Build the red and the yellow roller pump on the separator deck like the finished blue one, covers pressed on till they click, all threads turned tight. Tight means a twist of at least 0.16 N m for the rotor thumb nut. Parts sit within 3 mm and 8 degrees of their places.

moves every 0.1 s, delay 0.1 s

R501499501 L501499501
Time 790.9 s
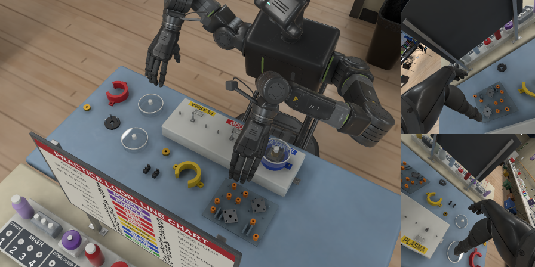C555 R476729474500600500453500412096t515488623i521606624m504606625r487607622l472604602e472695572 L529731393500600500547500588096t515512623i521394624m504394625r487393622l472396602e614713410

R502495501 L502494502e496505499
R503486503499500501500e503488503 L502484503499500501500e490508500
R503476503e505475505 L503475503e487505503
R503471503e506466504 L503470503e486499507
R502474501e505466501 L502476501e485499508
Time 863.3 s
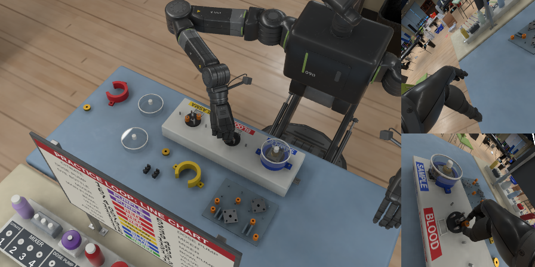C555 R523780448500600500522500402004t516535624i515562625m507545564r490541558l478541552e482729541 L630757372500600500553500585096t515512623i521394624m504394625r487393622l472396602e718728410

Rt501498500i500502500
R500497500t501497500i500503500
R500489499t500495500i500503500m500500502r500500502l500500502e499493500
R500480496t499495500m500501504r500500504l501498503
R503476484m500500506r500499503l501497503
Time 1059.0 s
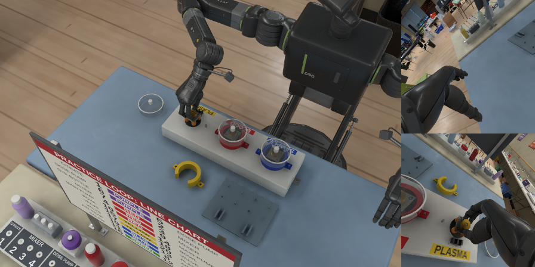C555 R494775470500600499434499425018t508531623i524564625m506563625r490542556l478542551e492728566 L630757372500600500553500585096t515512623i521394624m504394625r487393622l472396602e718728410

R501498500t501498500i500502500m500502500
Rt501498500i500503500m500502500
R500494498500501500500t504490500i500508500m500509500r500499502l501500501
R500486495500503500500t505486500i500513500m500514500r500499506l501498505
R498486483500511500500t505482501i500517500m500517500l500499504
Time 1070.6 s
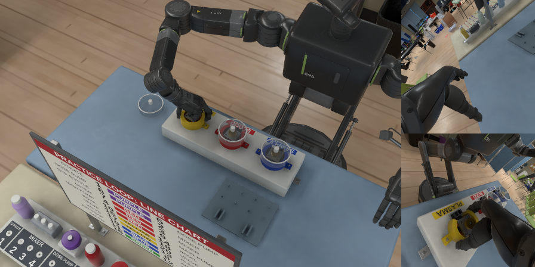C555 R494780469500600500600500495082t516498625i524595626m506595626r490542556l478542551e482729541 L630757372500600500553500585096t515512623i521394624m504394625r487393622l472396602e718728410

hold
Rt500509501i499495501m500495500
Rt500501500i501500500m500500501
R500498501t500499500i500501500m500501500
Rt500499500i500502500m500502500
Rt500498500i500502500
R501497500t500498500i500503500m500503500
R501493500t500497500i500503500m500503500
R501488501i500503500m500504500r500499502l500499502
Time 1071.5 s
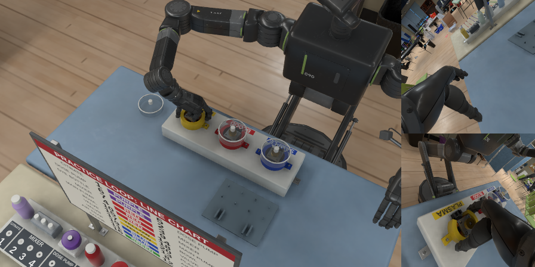C555 R494779469500600500600500495090t515494624i524599626m506598626r490542556l478542551e482729541 L630757372500600500553500585096t515512623i521394624m504394625r487393622l472396602e718728410

R500486501m500503500r500498506l500499503
R500486501t500499500i500501500l501497504
Rl501499505
R501496500r500500502l500500503
Rr500500502l500500503
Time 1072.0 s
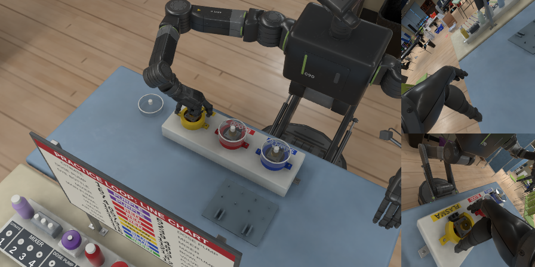C555 R494774469500600500600500495095t515492624i524602626m506602626r490540562l479539556e482728541 L630757372500600500553500585096t515512623i521394624m504394625r487393622l472396602e718728410

Rr500500502
Rr500500502
R496496504500501500500t500506500i499496499m500496499r500500502l500500501
R489489509500502500500t500511500i499490499m500490499e502494508
R479482515500504500500t500512500i500489500m500489500
R470478521500506500500t500511500i500489500m500488500
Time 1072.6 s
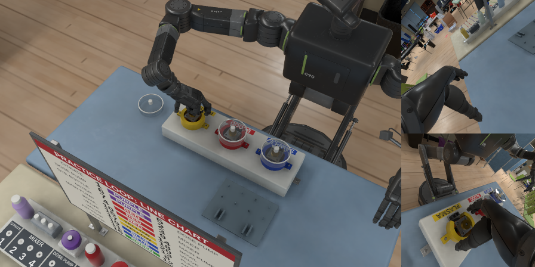C555 R492772471500600500600500494084t515498625i523596625m506597625r490540566l478539559e482727543 L630757372500600500553500585096t515512623i521394624m504394625r487393622l472396602e718728410

R462487527500507500500t500512500i500487500m500488500
R457505529500507500500t500512500i500489500m500488500
R455521531500508500500t500511500i500488500m500488500
R455527530501508500500t500510500i500488500m500488500
R458527529500507501500t500509500i500488500m500488500
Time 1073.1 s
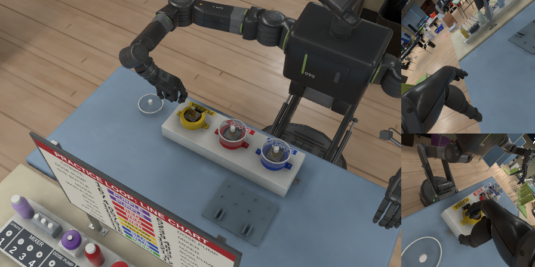C555 R473771484501600499598499482048t515515625i524578625m506578625r490540566l478539559e485727550 L630757372500600500553500585096t515512623i521394624m504394625r487393622l472396602e718728410

R462525526500506501500t500509500i500495500m500495500
R470522521500505501500t500503500i500497500m500496500
R481519513501504501500t500504500
R491513506t500503499i500496499m500497499
R497505502t500502500i500499500m500499500
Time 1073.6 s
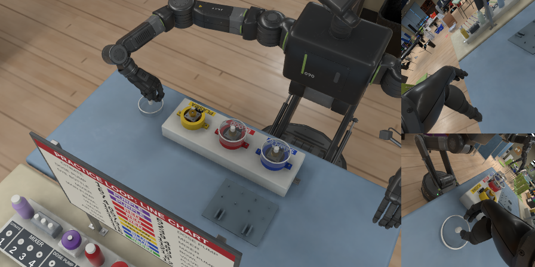C555 R455784496501600500596499471027t515525625i523567625m506567625r490540566l478539559e485729550 L629757372500600500553500585096t515512623i521394624m504394625r487393622l472396602e718728410

hold
hold
hold
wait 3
R500504502
R500509503
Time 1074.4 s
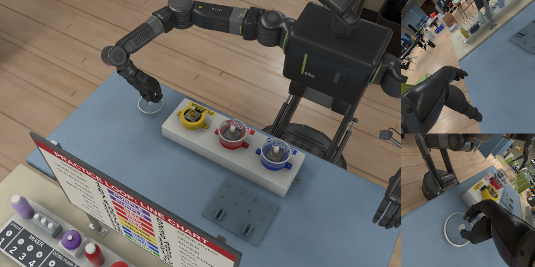C555 R454785496500600500596500471024t515527625i524566625m506566625r490540566l478539559e485730550 L630757372500600500553500585096t515512623i521394624m504394625r487393622l472396602e718728410

R500511503
R500509501
R501505500
R501501500
hold
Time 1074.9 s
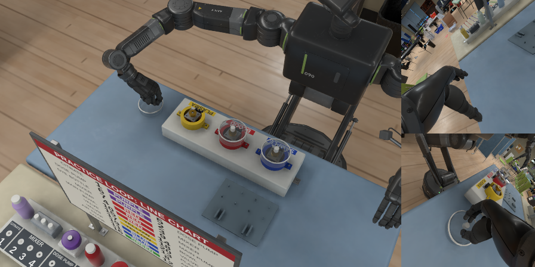C555 R454790497500600500596500471024t515527625i524566625m506566625r490540566l478539559e485731550 L629757372500600500553500585096t515512623i521394624m504394625r487393622l472396602e718728410

hold
Rt500506500i500495500m500495500
hold
Ri500495500m500495500
Rt500505500i500495500m500495500
Rt500505500i500495500m500495500
Rt500501500i500494500m500497500
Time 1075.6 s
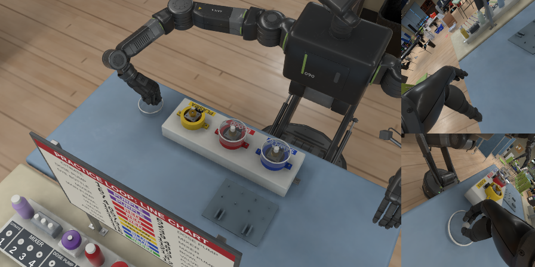C555 R454790497500600500596500471012t515533625i524560626m506560625r490540566l478539559e485731550 L629757372500600500553500585096t515512623i521394624m504394625r487393622l472396602e718728410

Ri500494499m500500499
Ri500494500
Rt500507498i500499499m500497499
Rt500512497i499498499m500494499r500500498l501500498
Rt500510498m500495499r500500497
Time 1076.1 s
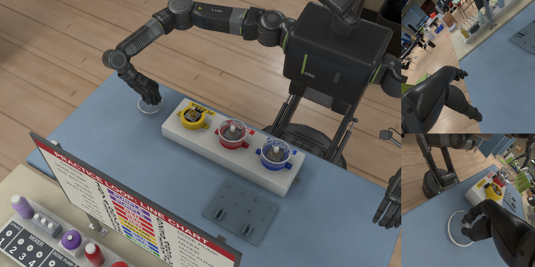C555 R454790497500600500596500471009t515533625i524554626m506560625r490540566l478539559e485731550 L630757372500600500553500585096t515512623i521394624m504394625r487393622l472396602e718728410

Rt501510497i499497499l501500497
Rm499495498r500500497
Rr500500497l500500498
R501499500l500500498
Rt500508498r500500497l500501498
